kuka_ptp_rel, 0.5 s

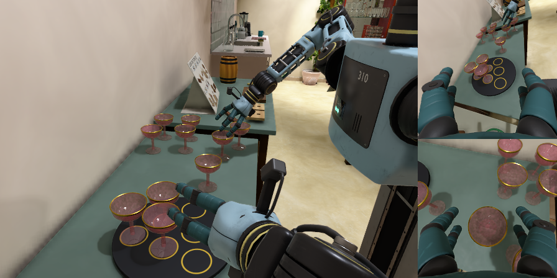R joints 37 119 -76 131 49 -9 131, 384 -423 143, 66 12 -74, 17 -99 0, 96, tips 19 -56 131, 19 56 131, -19 57 131, -19 -56 131. L joints -14 37 33 126 -73 87 -166, 377 244 275, 32 -86 -40, -91 -17 -38, 112, tips 19 66 131, 19 -66 131, -19 -66 131, -19 66 131. Torso joints 690. Base. Camera 377 568 544, 6 -90 -42, -100 -7 2

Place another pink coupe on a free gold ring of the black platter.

R: PTP_REL {A1 6.50, A2 -5.76, A3 -6.90, A4 -3.00, A5 -5.94, A6 -2.67, A7 2.38}
R: GRIP(96.4)
